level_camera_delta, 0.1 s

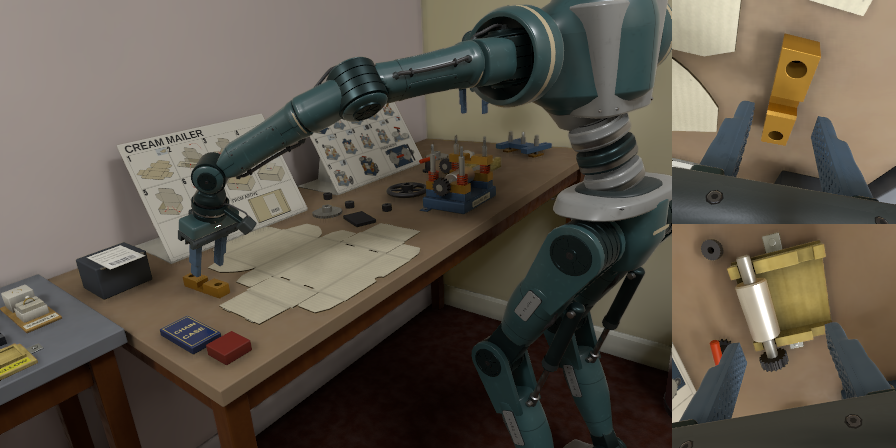R 415 275 1700, 0 100 -1, 73 -1 -68, 63. L -302 410 966, -26 94 22, -63 0 -78, 47. Base. Camera 471, -4 34 94, 99 10 0

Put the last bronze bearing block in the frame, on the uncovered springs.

R500500500 L495520504499500500500 B500500500
